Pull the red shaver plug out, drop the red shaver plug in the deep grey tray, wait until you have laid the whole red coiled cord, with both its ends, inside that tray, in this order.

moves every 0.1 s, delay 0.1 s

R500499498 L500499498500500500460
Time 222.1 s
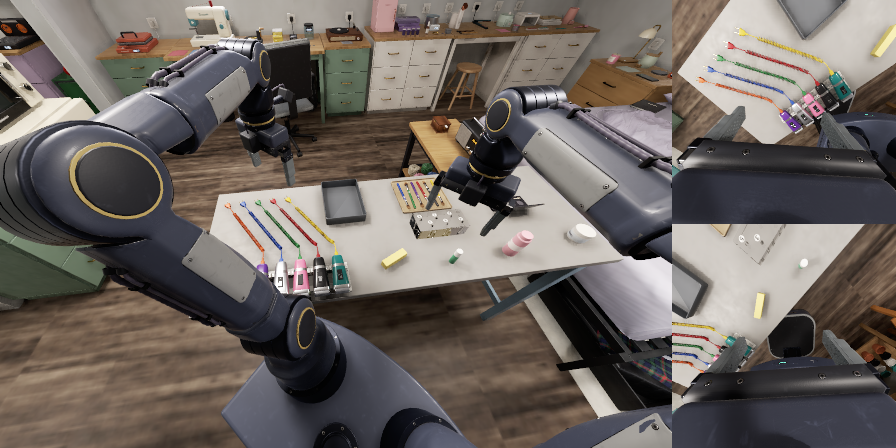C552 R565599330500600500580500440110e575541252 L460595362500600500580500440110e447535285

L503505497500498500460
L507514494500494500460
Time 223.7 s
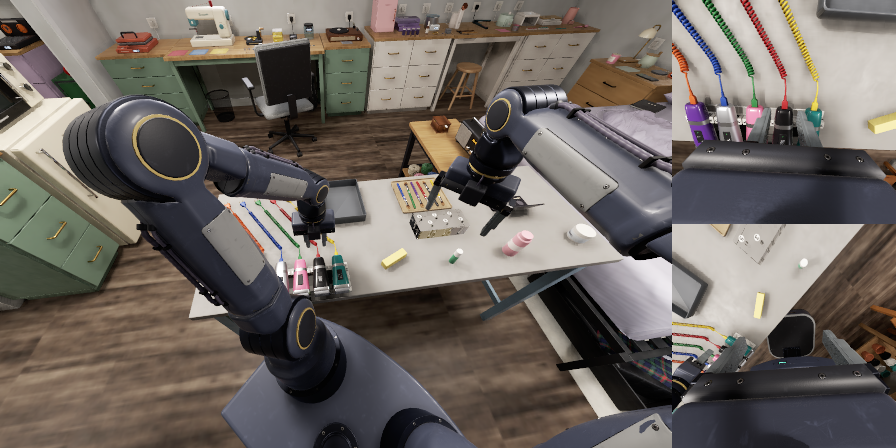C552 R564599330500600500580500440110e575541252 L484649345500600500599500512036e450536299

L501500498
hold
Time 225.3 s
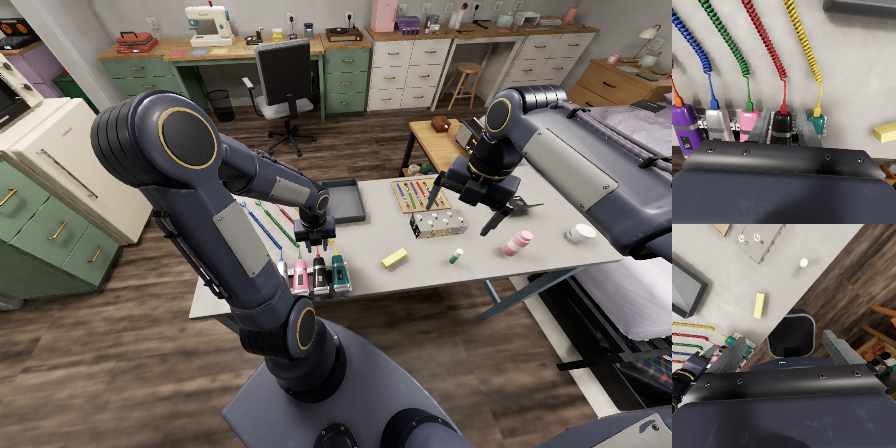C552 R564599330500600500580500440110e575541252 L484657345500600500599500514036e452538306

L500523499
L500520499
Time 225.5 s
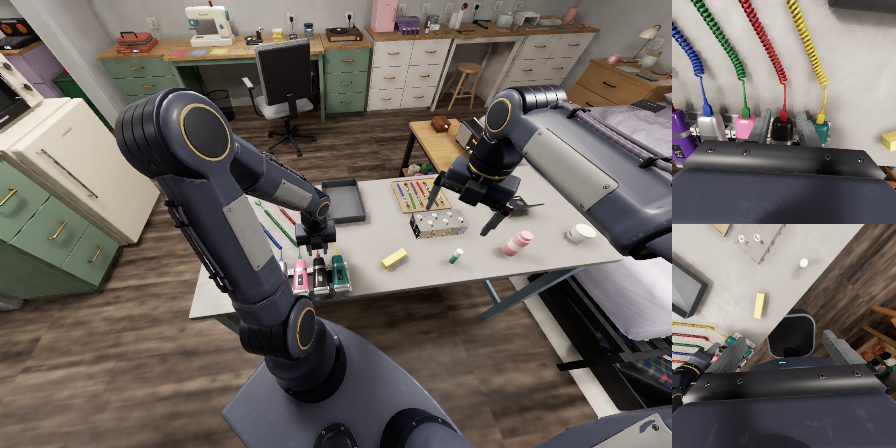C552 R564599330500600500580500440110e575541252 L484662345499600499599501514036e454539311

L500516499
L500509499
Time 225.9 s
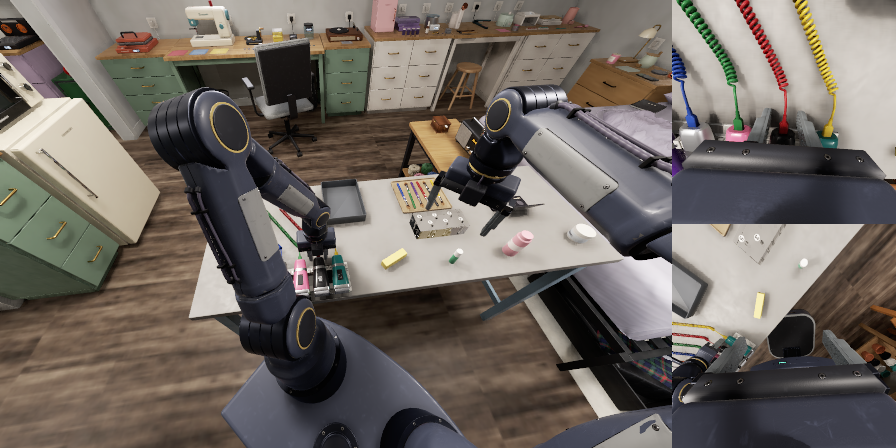C552 R564599330500600500580500440110e575541252 L484669345499600499599501514036e456542318

L500498498501500500495
hold
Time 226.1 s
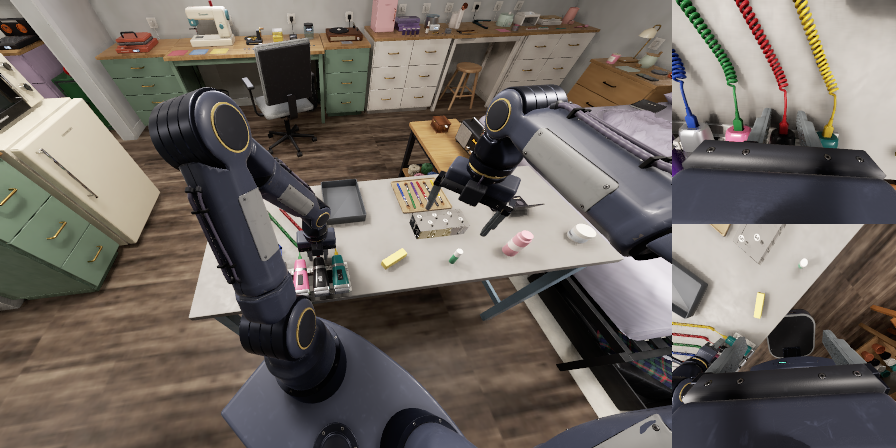C552 R564599330500600500580500440110e575541252 L484669345499600500599501514036e456542318

L500499499
hold
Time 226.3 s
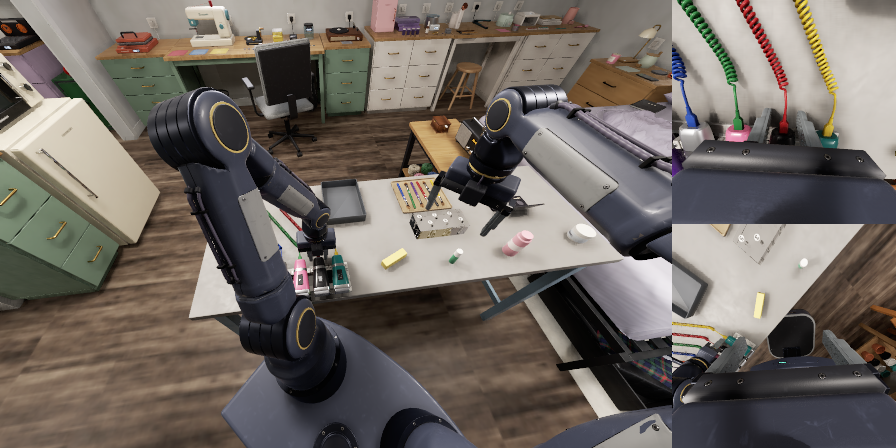C552 R564599330500600500580500440110e575541252 L484669344499600500599500514036e456542318

L500500499500500500495
hold
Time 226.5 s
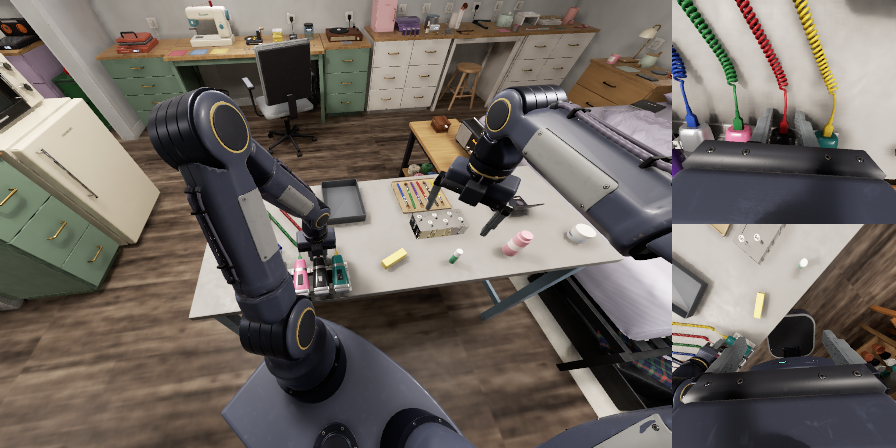C552 R564599330500600500580500440110e575541252 L484669345499600500599500514031e456542318

L500499499500500500495
hold
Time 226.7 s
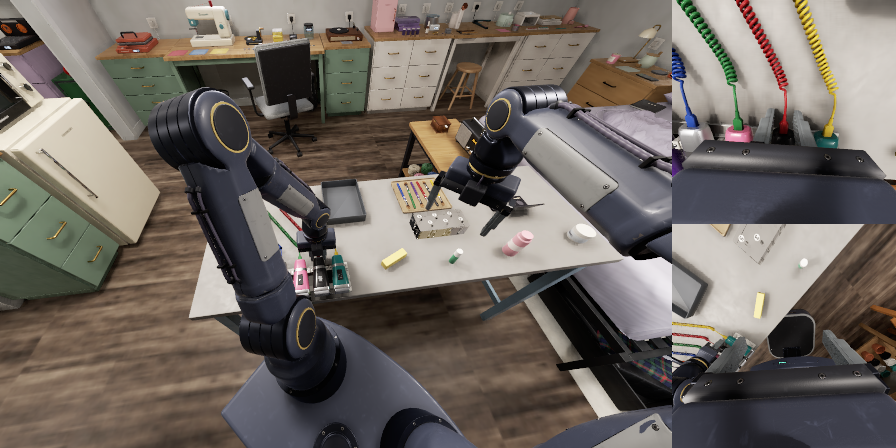C552 R564599330500600500580500440110e575541252 L484669345499600500599500514026e456542318

L500499499500500500495
hold
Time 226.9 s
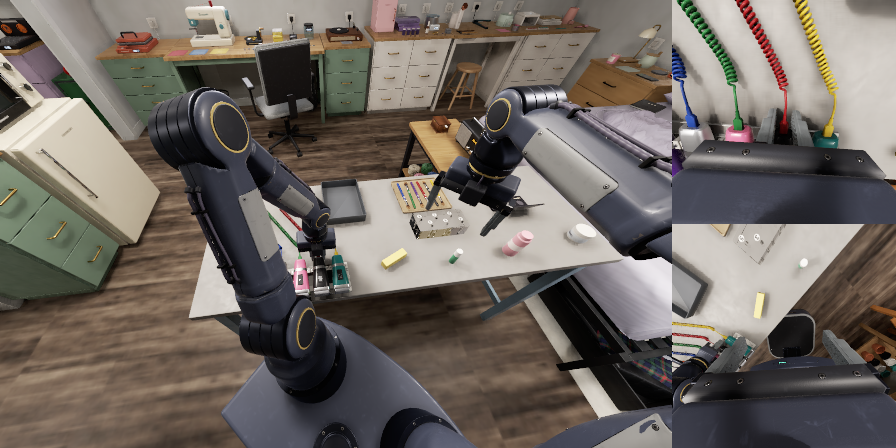C552 R564599330500600500580500440110e575541252 L484669345499600500599501514021e456542318

L500499499500500500495
hold
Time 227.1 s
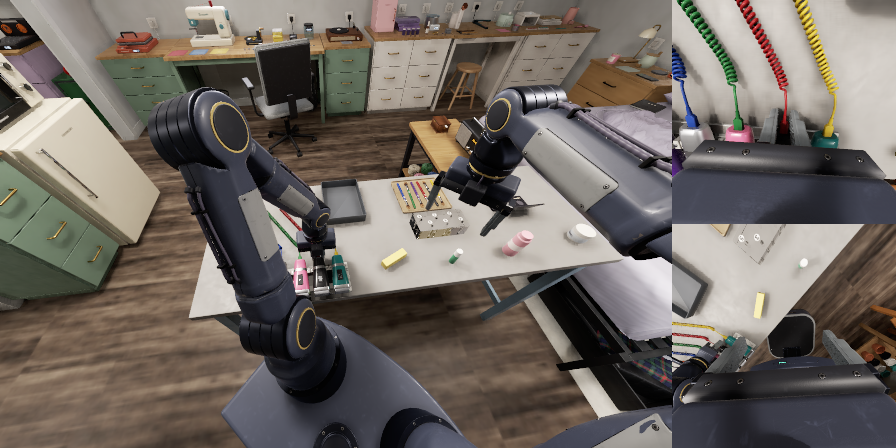C552 R564599330500600500580500440110e575541252 L484669345499600500599501514016e456542318

L500499499500500500497
hold
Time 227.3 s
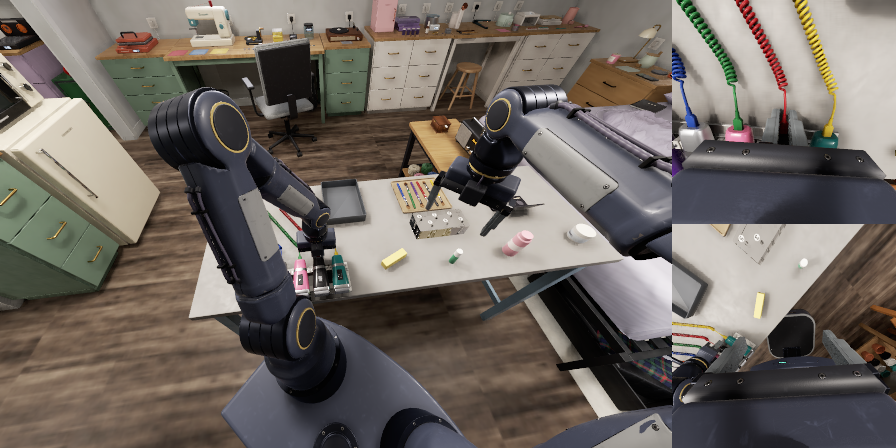C552 R564599330500600500580500440110e575541252 L484669345500600500599500514012e456542318

L500499499500500500497
hold
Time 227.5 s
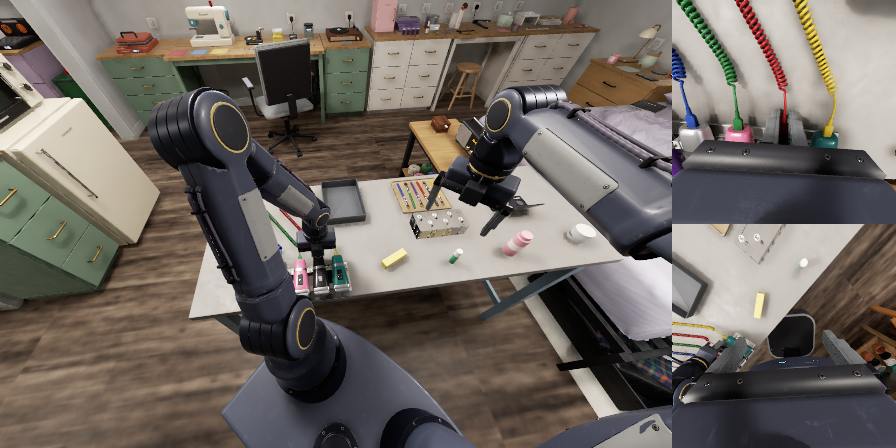C552 R564599330500600500580500440110e575541252 L484669345500600500599500514011e456542318

L500499499500500500497
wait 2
L499499503
L499499507
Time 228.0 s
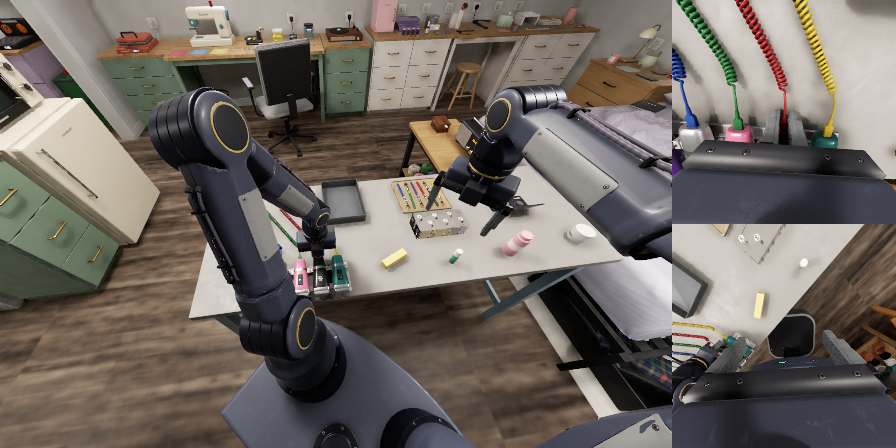C552 R564599330500600500580500440110e575541252 L484669345500600500599501514011e456542318

L499499510
R500500500 L498499513501500499500
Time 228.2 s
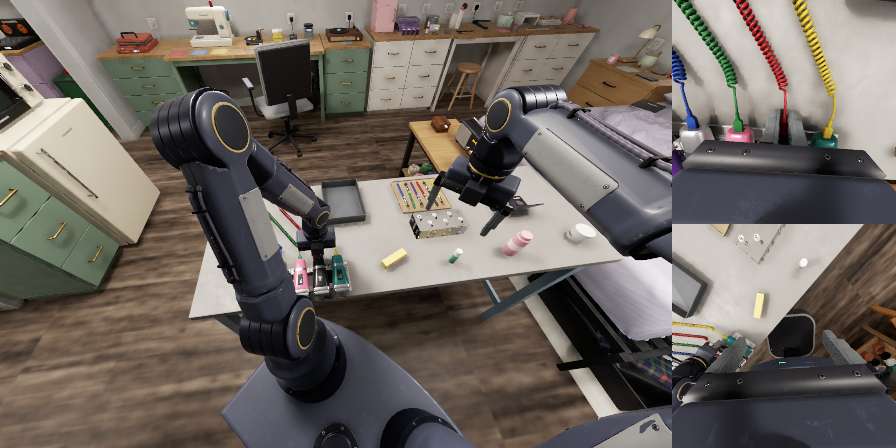C552 R563602330500600500580500440110e573544252 L483672346499600499599501513011e455546319

L498498515
L498495516
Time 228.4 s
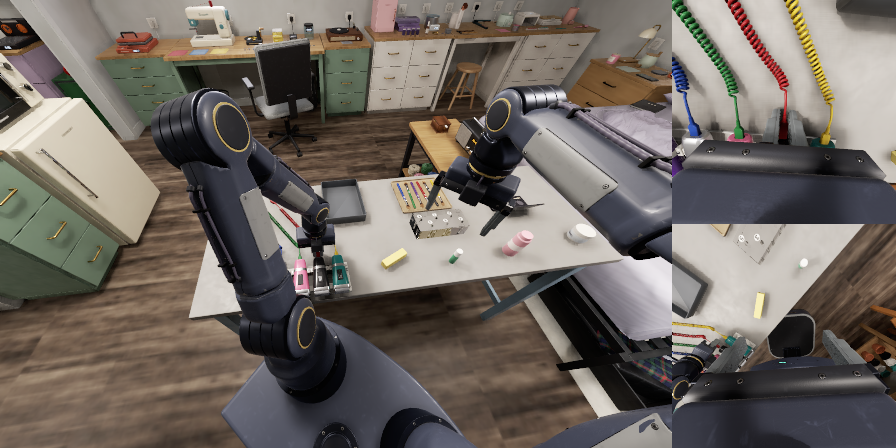C552 R564600330500600500580500440110e575541252 L484669349500600500599500514011e456543319

L499482514
L498468511
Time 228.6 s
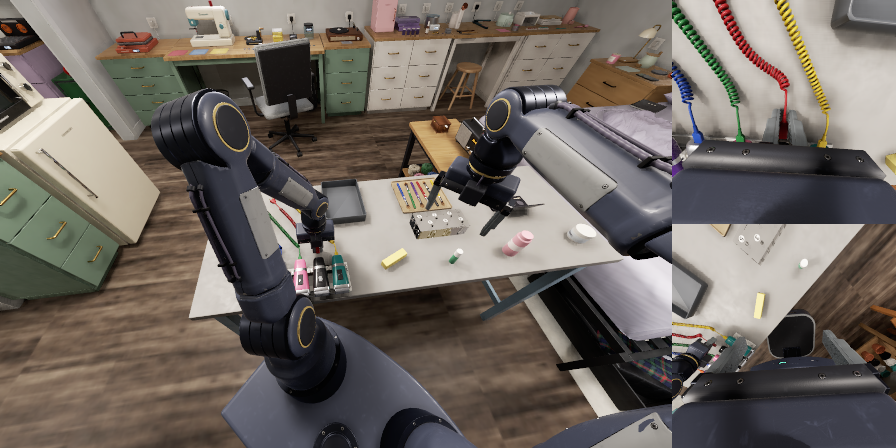C552 R565600330500600500580500440110e575541252 L483667352500600500599500514011e456543320

L498459508
L499459506
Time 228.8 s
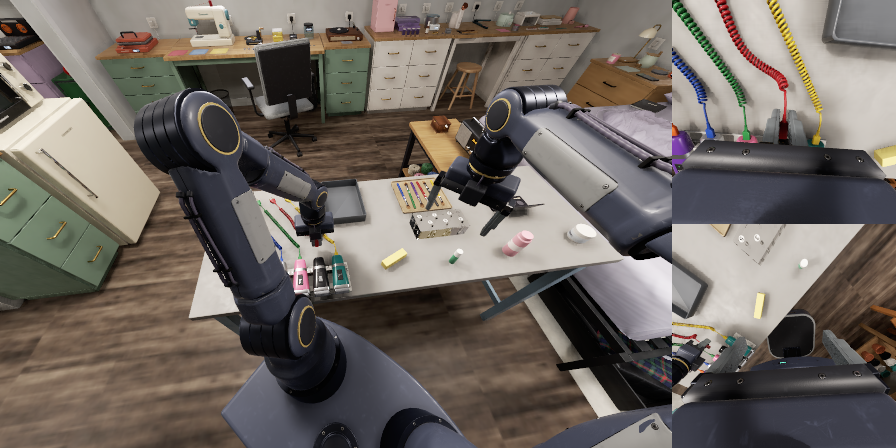C552 R565599330500600500580500440110e575541252 L483660355500600500599500514011e454541315

L500467505
L500477504
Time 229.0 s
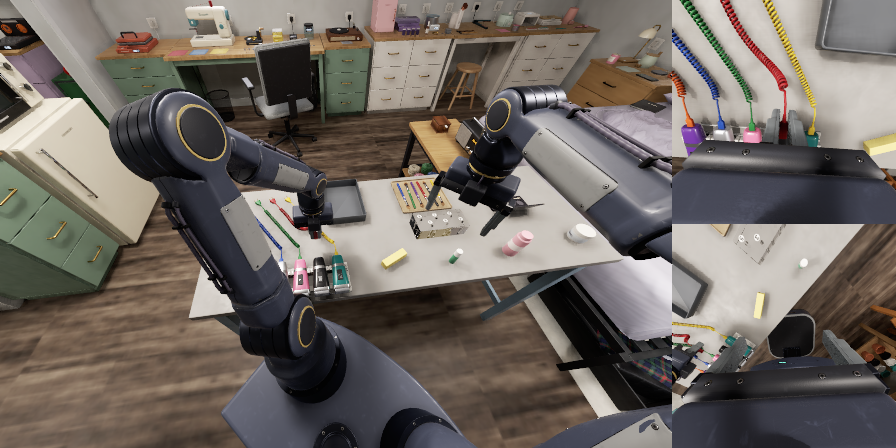C552 R565599330500600500580500440110e575541252 L483652356500600500599500514011e452539309

L500489501
hold
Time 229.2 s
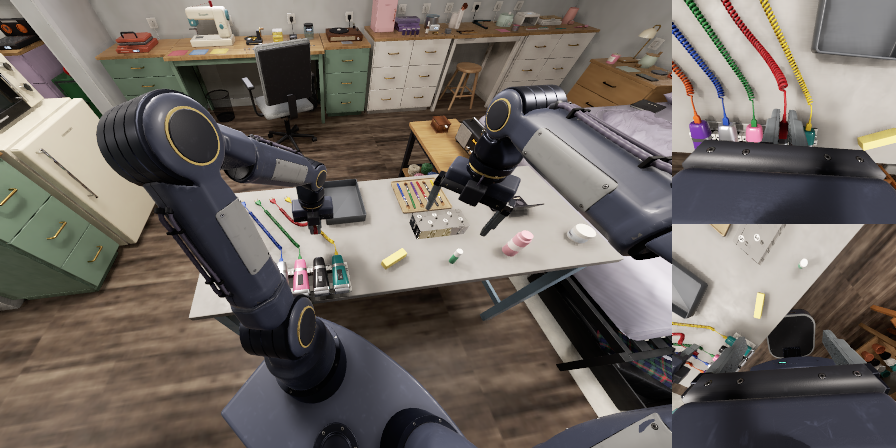C552 R565599330500600500580500440110e575541253 L483648357500600500599500514011e452538306

hold
hold
L502494507500496500500
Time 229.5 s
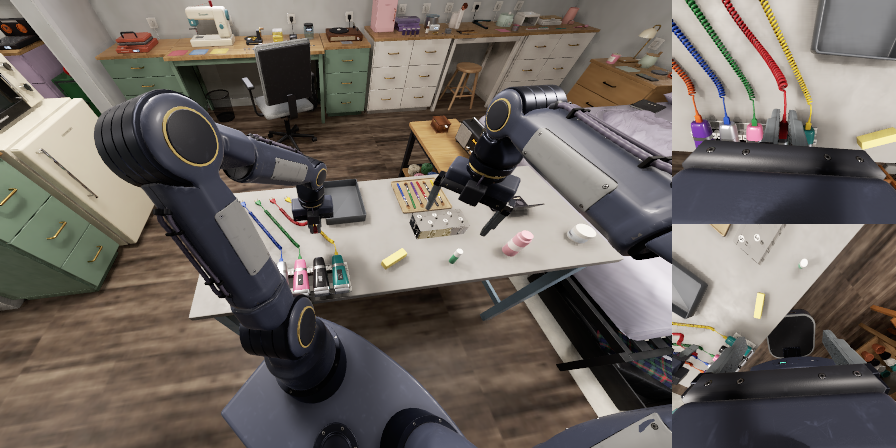C552 R565599330500600500580500440110e575541252 L483648357500600500599500514011e452538306

L503488515500492500500
L506481526501487500500
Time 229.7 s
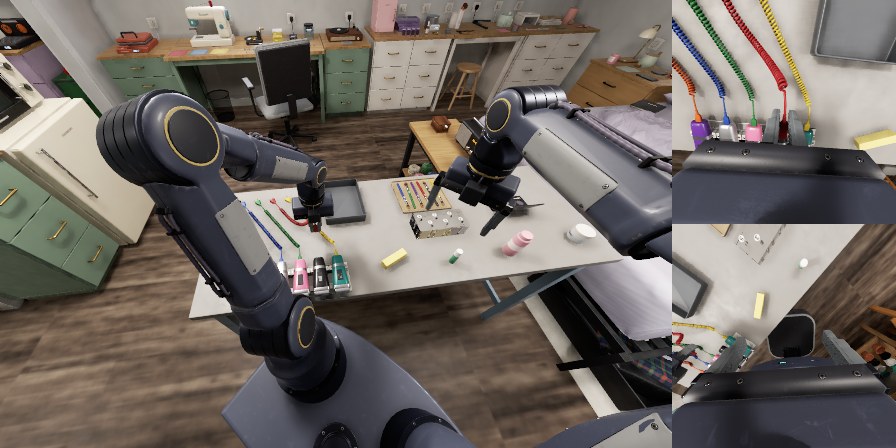C552 R565599330500600500580500440110e575541253 L483646359500600500599500517011e452538306

L507476532501483501500
L509474537500481501500
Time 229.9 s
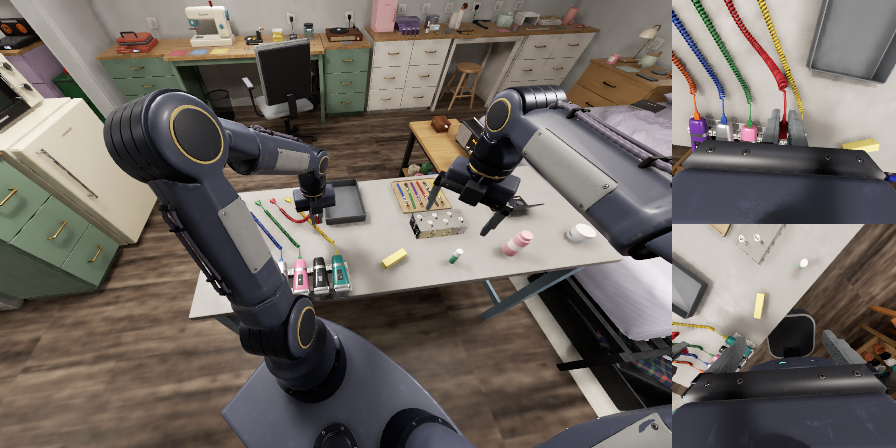C552 R565599330500600500580500440110e575541252 L484642365500600501596500527011e452538308

L510475538500481500500
L512479539500481500500
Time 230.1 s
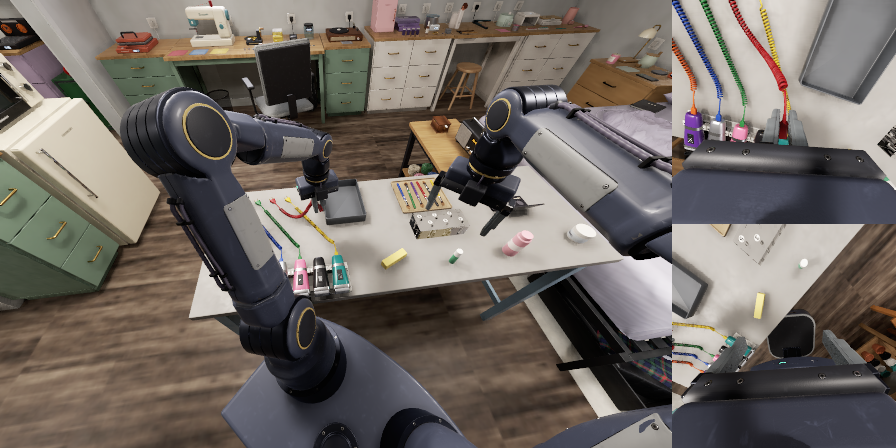C552 R565599330500600500580500440110e575541252 L486637373499600500592501540011e454539311

L514484539501481500500
L518491542501480500500e514516533
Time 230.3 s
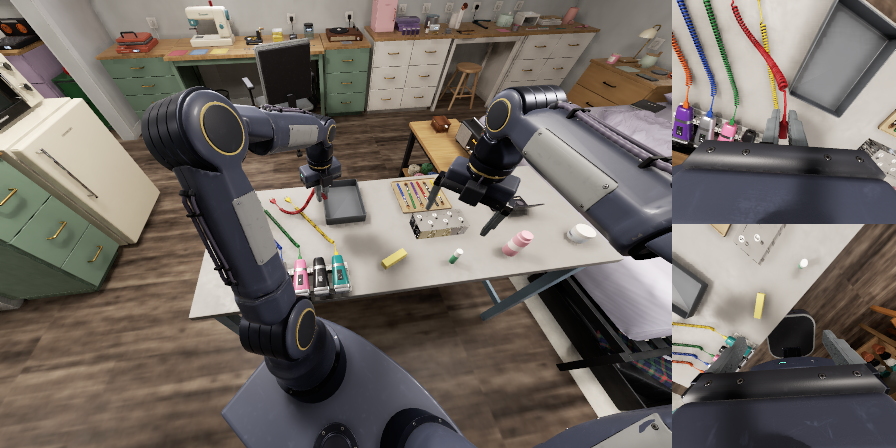C552 R565599330500600500580500440110e575541252 L488633381500600500585501552011e456541316

L522497543501480500500
L525505544500481500500
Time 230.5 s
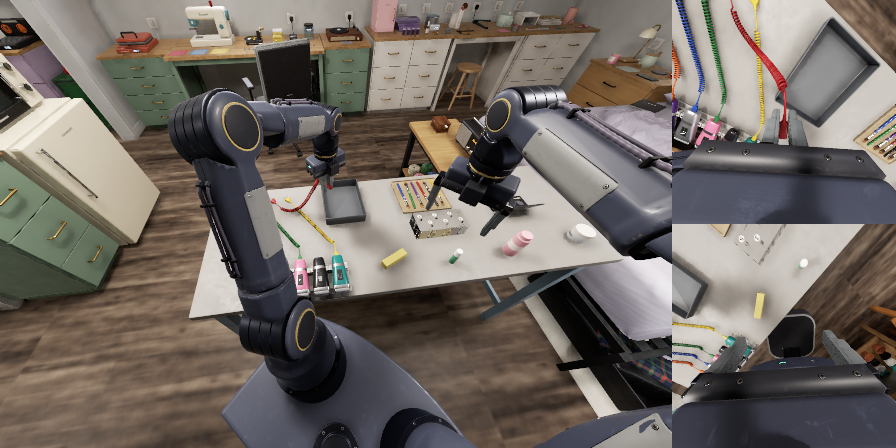C552 R565599330500600500580500440110e575541252 L492632390500600500577500564011e459544322

L527510543500481500500
L527518539501480500500
